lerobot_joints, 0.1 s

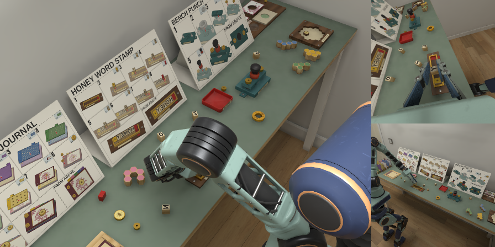R joints -37 34 -37 126 129 -44 138, 410 -186 90, -1 -79 -61, -100 2 0, 23. Torso joints 336. Base. Camera -57 591 1175, 40 -57 -72, -82 -58 1
{"j1.pos": -37.2, "j2.pos": 34.2, "j3.pos": -36.9, "j4.pos": 125.8, "j5.pos": 129.3, "j6.pos": -44.1, "j7.pos": 138.4, "grip.pos": 16, "t1.pos": 335.9, "forward.pos": 0.0, "left.pos": 0.0, "turn_left.pos": 0.0}

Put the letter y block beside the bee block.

{"j1.pos": -37.1, "j2.pos": 34.7, "j3.pos": -36.7, "j4.pos": 125.6, "j5.pos": 129.4, "j6.pos": -43.8, "j7.pos": 138.7, "grip.pos": 9, "t1.pos": 335.9, "forward.pos": 0.0, "left.pos": -0.2, "turn_left.pos": 0.0}
